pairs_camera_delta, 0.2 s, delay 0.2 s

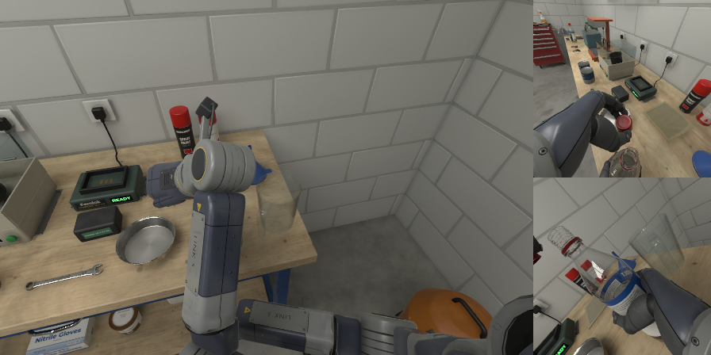R -146 119 672, -68 -32 66, 72 -47 51, 27, tips 15 26 121, 21 71 123, 4 66 124, -12 71 120, -28 99 105. L -177 10 549, -3 17 99, 100 -4 3, 26, tips 15 -29 124, 25 -70 125, 5 -71 125, -10 -43 56, -22 -42 51. Camera 1534, 0 -74 -68

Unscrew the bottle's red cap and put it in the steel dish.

R: position x=-2 y=+0 z=+1 rotation rx=+0.1 ry=-0.1 rz=+0.0 grip=-15 thumb thumb_x=+4 thumb_y=+37 thumb_z=-14 index index_x=+0 index_y=-15 index_z=-2 middle middle_x=+1 middle_y=-3 middle_z=-1 ring ring_x=+0 ring_y=-5 ring_z=-2 little little_x=+0 little_y=-2 little_z=+1 | L: position x=-85 y=+39 z=+44 rotation rx=+0.3 ry=+8.5 rz=+8.3 grip=-15 thumb thumb_x=+4 thumb_y=-32 thumb_z=-13 index index_x=-3 index_y=+17 index_z=-5 middle middle_x=+0 middle_y=+15 middle_z=-5 ring ring_x=+0 ring_y=+1 ring_z=+0 little little_x=+0 little_y=+0 little_z=+0
